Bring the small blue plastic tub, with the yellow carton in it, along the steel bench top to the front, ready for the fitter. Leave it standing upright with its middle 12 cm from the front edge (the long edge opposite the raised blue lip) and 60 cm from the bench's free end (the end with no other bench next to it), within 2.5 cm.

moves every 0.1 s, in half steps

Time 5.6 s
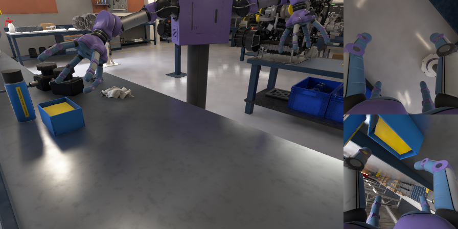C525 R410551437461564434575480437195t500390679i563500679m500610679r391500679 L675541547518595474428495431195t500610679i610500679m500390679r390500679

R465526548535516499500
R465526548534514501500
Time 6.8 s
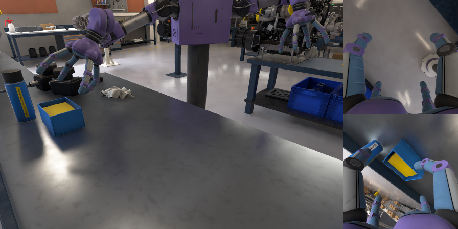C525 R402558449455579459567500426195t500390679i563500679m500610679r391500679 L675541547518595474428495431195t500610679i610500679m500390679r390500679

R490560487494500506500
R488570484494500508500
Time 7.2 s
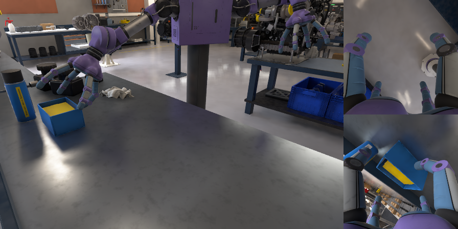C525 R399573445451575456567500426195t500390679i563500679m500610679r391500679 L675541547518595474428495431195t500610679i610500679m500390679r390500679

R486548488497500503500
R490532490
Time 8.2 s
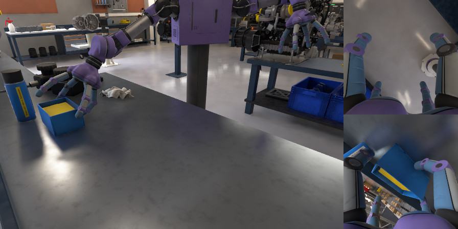C525 R398579443451575455567500426191t500394679i563500679m500605680r391500679 L675541547518595474428495431195t500610679i610500679m500390679r390500679

Rt500507501m500485504
Rt500508501m500491501
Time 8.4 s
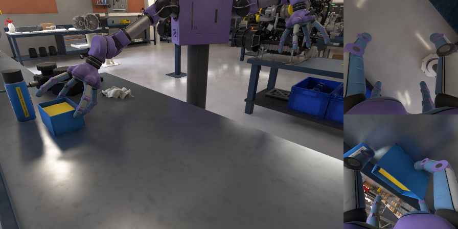C525 R398579443451575455567500426180t500396679i563500679m500596683r391500679 L675541547518595474428495431195t500610679i610500679m500390679r390500679

Rt500508500m500492500
Rt500508500m500494500
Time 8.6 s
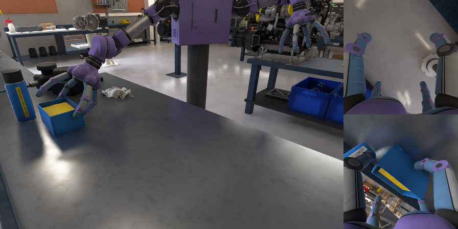C525 R398579443451575455567500426169t500402680i563500679m500591683r391500679 L675541547518595474428495431195t500610679i610500679m500390679r390500679

Rt500508499m500493500
Rt500510499m500491500
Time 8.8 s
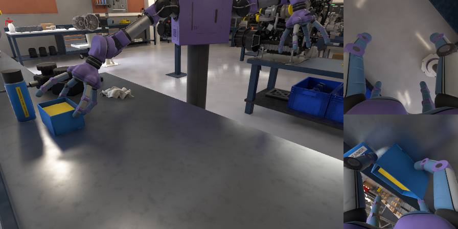C525 R398579443451575455567500426160t500408680i563500679m500588683r391500679 L675541547518595474428495431195t500610679i610500679m500390679r390500679

Rm499490500
Rt500508499
Rt500511500
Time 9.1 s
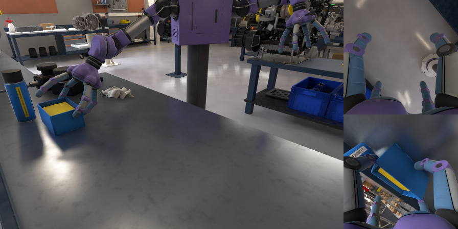C525 R398579443451575455567500426156t500411678i563500679m500587682r391500679 L675541547518595474428495431195t500610679i610500679m500390679r390500679

Rt500516500
R507498499500498500500t500519500
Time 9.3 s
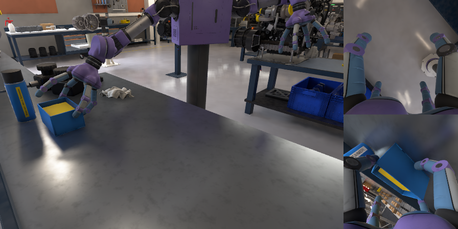C525 R398580444451575455567500426155t500414678i563500679m500589682r391500679 L675541547518595474428495431195t500610679i610500679m500390679r390500679

R520498495500496500500t500521500
R543496489500492500500t500520500
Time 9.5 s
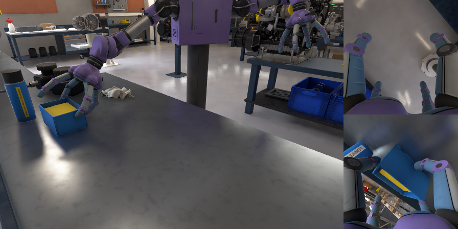C525 R399580443451575455568500427155t500418678i563500679m500592681r391500679 L675541547518595474428495431195t500610679i610500679m500390679r390500679

R567494483500488500500
R587494477500484500500
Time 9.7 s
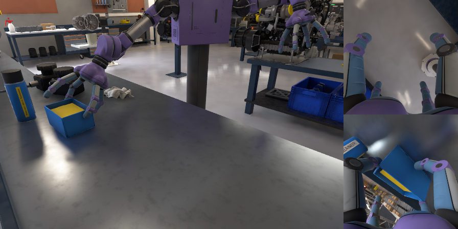C525 R406579441453575453571500430154t500421679i563500679m500595681r391500679 L675541547518595474428495431195t500610679i610500679m500390679r390500679

R599496476500482500500
R604498475500480500500
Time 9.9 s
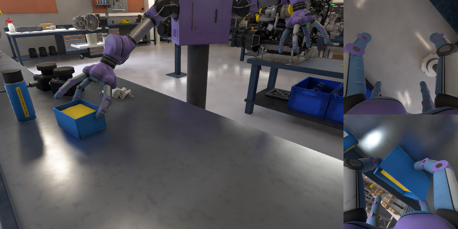C525 R416579439456575450576500434155t500421679i563500679m500595681r391500679 L675541547518595474428495431195t500610679i610500679m500390679r390500679

R608498473497478500500
R608498473497480500500
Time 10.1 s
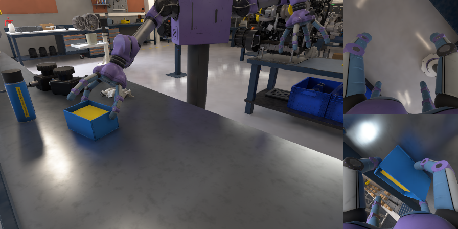C525 R427579436460575447580500441154t500421679i563500679m500596681r391500679 L675541547518595474428495431195t500610679i610500679m500390679r390500679

R608498473500480500500
R607498472500480500500
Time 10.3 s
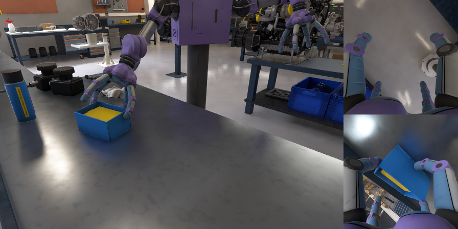C525 R441579432465575444585501448155t500421679i563500679m500596681r391500679 L675541547518595474428495431195t500610679i610500679m500390679r390500679

R607498472499480499500
R605500473499478499500
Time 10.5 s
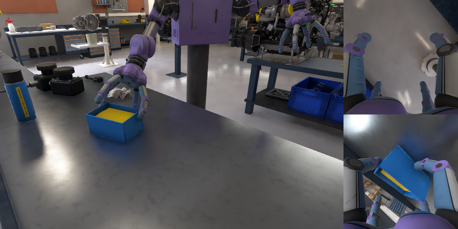C525 R453579429470575441589500454154t500422679i563500679m501596681r391500679 L675541547518595474428495431195t500610679i610500679m500390679r390500679

R605500473499478499500
R607498472499480499500
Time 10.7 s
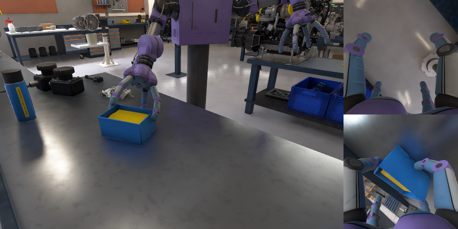C525 R461579426473575439592500460154t500422679i563500679m501596681r391500679 L675541547518595474428495431195t500610679i610500679m500390679r390500679

R607498472499480499500
R607498472500480500500
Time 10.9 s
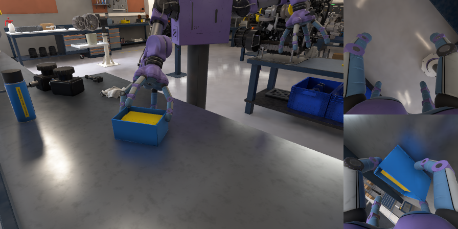C525 R475579422479575437595500468154t500422679i563500679m501596681r391500679 L675541547518595474428495431195t500610679i610500679m500390679r390500679

R604498472499480501500
R605498470499480499500
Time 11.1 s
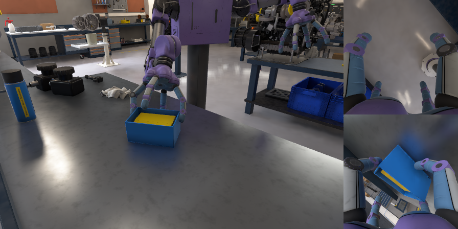C525 R486579419483575436597501475154t500422679i563500679m500596681r391500679 L675541547518595474428495431195t500610679i610500679m500390679r390500679

R607500472499478499500
R605498470499478499500
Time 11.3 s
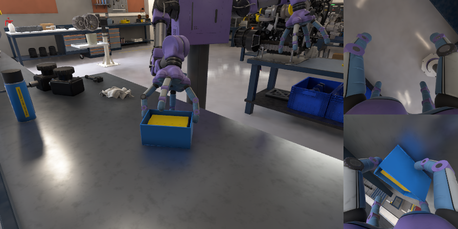C525 R494579417487575435598500481154t500422679i563500679m500596681r391500679 L675541547518595474428495431195t500610679i610500679m500390679r390500679

R607498472499480499500
R604498472499480499500
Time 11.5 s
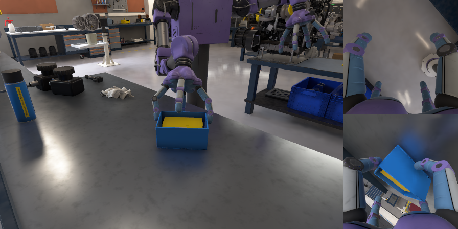C525 R509579413493575434599500490154t500422679i563500679m501596681r391500679 L675541547518595474428495431195t500610679i610500679m500390679r390500679

R605498470499480499500
R605498470499480499500
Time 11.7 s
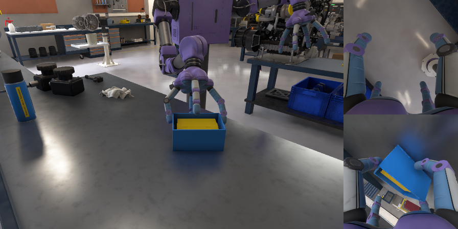C525 R520579409498575434600500497154t500422679i563500679m501596681r391500679 L675541547518595474428495431195t500610679i610500679m500390679r390500679

R605498470499478499500
R605498470499478499500
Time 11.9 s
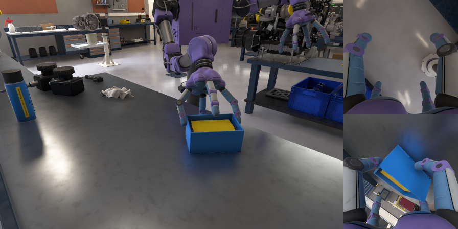C525 R531579406503575434600501505154t500422679i563500679m500596681r391500679 L675541547518595474428495431195t500610679i610500679m500390679r390500679

R604498469499480499500
R602498470499480499500
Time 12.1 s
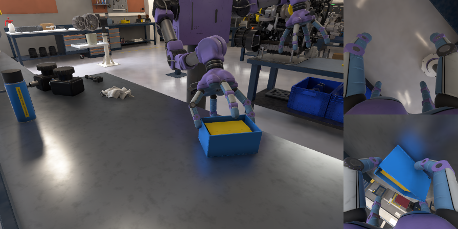C525 R542579403508575434599501512154t500422679i563500679m500596681r391500679 L675541547518595474428495431195t500610679i610500679m500390679r390500679

R602498470499480499500
R595500472499482499500
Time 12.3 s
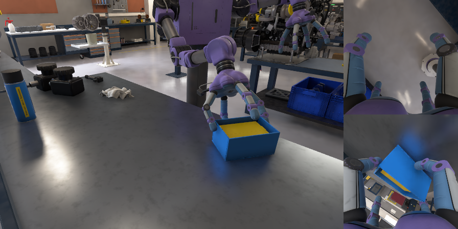C525 R550579400511575435598501518154t500422679i563500679m500596681r391500679 L675541547518595474428495431195t500610679i610500679m500390679r390500679

R584500474499484499500
R564502480500486497500
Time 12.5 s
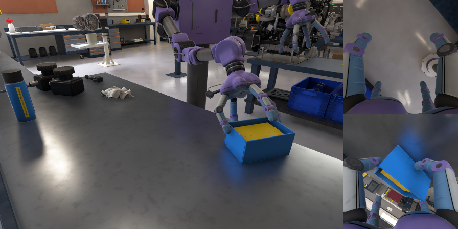C525 R561579397516575436597501525154t500422679i563500679m500596681r391500679 L675541547518595474428495431195t500610679i610500679m500390679r390500679

R543502487499490499500
R523502495
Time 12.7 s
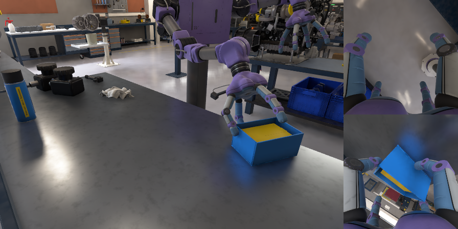C525 R565579396518575436596500527154t500422679i563500679m500596681r391500679 L675541547518595474428495431195t500610679i610500679m500390679r390500679

R507500499
R499500499501500499500
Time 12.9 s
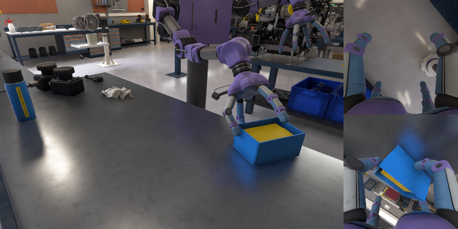C525 R566579396518574436596500528154t500422679i563500679m500596681r391500679 L675541547518595474428495431195t500610679i610500679m500390679r390500679

hold
hold
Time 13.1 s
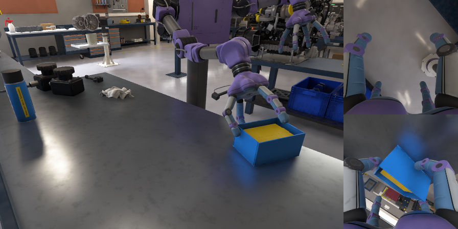C525 R566579396518575436596500528154t500422679i563500679m501596681r391500679 L675541547518595474428495431195t500610679i610500679m500390679r390500679

R500498500t500490501m500500502
Rt500500503m500496503
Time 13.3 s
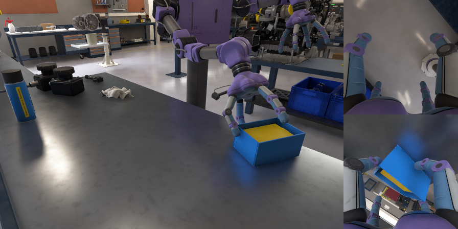C525 R566579396518575436596500528158t500418680i563500679m501596681r391500679 L675541547518595474428495431195t500610679i610500679m500390679r390500679

Rt500504504m500493504
Rt500501503m499495503
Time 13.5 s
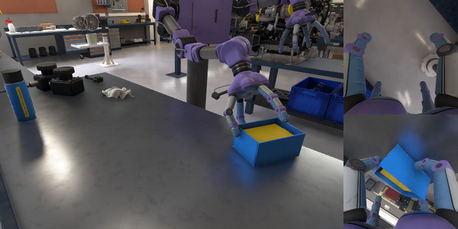C525 R566579396519575436596500528157t500420682i563500679m501596683r391500679 L675541547518595474428495431195t500610679i610500679m500390679r390500679

Rt500495501m499499502
Rt500489500m499504500
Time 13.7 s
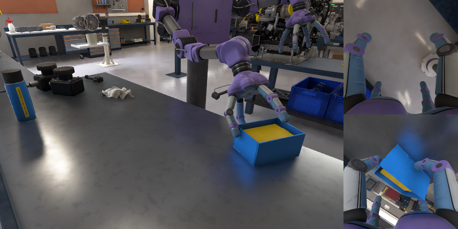C525 R566579396519575436596500528159t500418683i563500679m501596684r391500679 L675541547518595474428495431195t500610679i610500679m500390679r390500679

Rt500487499m499511497
R499502499t500489499m499518494
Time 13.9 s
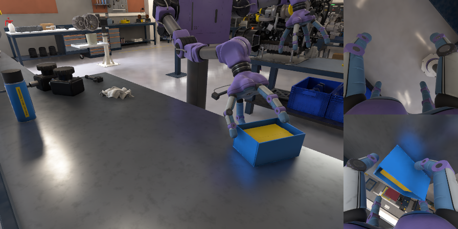C525 R566579395519575436596500528175t500407683i563500679m500602682r391500679 L675541547518595474428495431195t500610679i610500679m500390679r390500679

Rt500490499m500516494
Rt500491499m500506497
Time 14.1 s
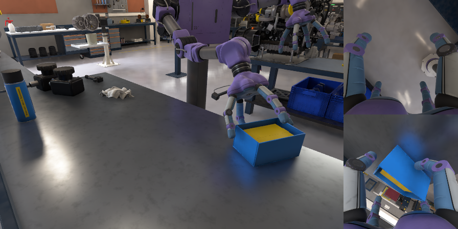C525 R566579395519575436596500528189t500403682i563500679m500612679r391500679 L675541547518595474428495431195t500610679i610500679m500390679r390500679

Rt500491498m500499500
Rt500490498m500496501
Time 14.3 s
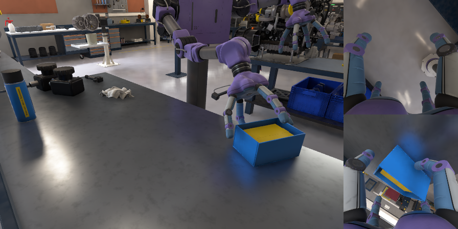C525 R566579395519575436596500528195t500397681i563500679m500612678r391500679 L675541547518595474428495431195t500610679i610500679m500390679r390500679

Rt500491497
R500490506
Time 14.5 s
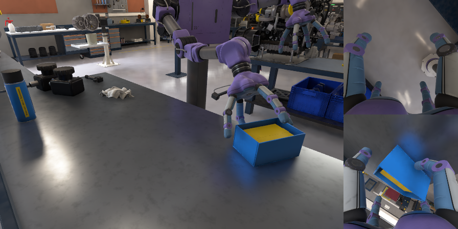C525 R566579395519575436596500528195t500390679i563500679m500610679r391500679 L675541547518595474428495431195t500610679i610500679m500390679r390500679

R496472513501500501500t500498499
R494448523506500503500t500501500
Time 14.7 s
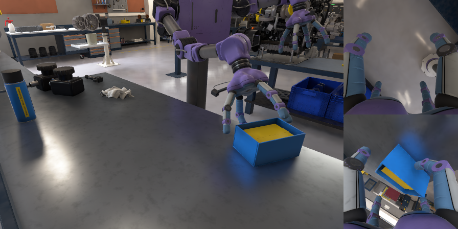C525 R565575397518575437596500528195t500389678i563500679m500610679r391500679 L675541547518595474428495431195t500610679i610500679m500390679r390500679

R491426531508500503500
R490410535510500502500
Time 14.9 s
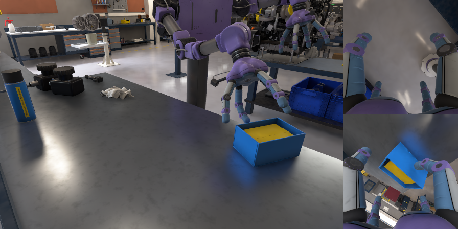C525 R565569400518577438596500528195t500390679i563500679m500610679r391500679 L675541547518595474428495431195t500610679i610500679m500390679r390500679

R488406539510500502500
R490416535510500504500
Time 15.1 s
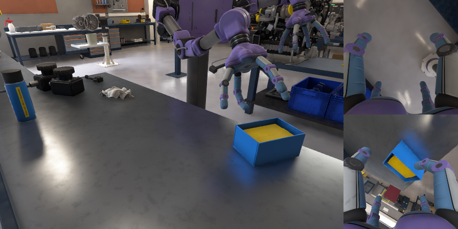C525 R563560404517578440596500528195t500390679i563500679m500610679r391500679 L675541547518595474428495431195t500610679i610500679m500390679r390500679

R493436527508500503500
R496458515
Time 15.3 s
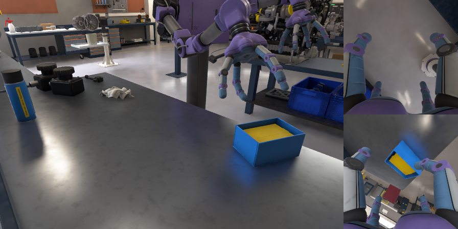C525 R562552408517580443596500528195t500390679i563500679m500610679r391500679 L675541547518595474428495431195t500610679i610500679m500390679r390500679

R498482507504500501500
hold
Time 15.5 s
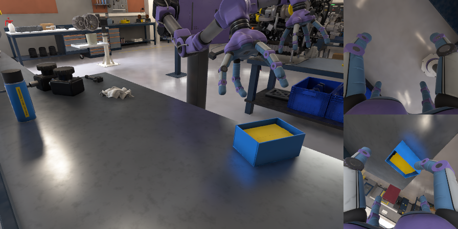C525 R562550408516581444596500528195t500390679i563500679m500610679r391500679 L675541547518595474428495431195t500610679i610500679m500390679r390500679

hold
hold
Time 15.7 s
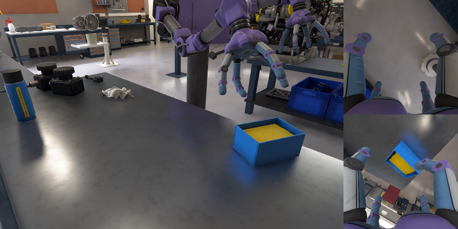C525 R562550408516581444596500528195t500390679i563500679m500610679r391500679 L675541547518595474428495431195t500610679i610500679m500390679r390500679

hold
R500500500
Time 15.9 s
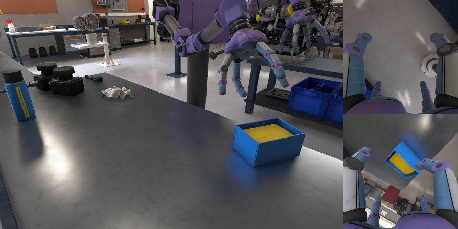C525 R562550408516581444596500528195t500390679i563500679m500610679r391500679 L675541547518595474428495431195t500610679i610500679m500390679r390500679

hold
hold
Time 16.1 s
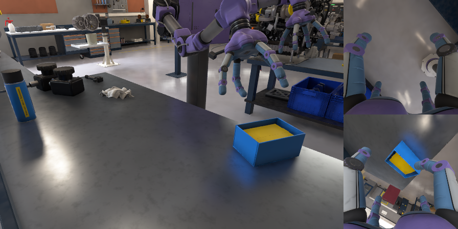C525 R562550408516581444596500528195t500390679i563500679m500610679r391500679 L675541547518595474428495431195t500610679i610500679m500390679r390500679

hold
hold
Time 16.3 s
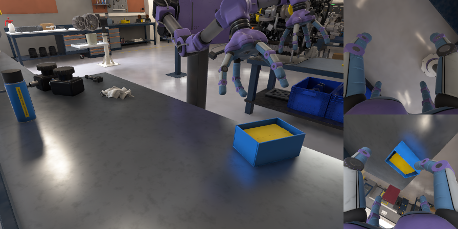C525 R562550408516581444596500528195t500390679i563500679m500610679r391500679 L675541547518595474428495431195t500610679i610500679m500390679r390500679

done
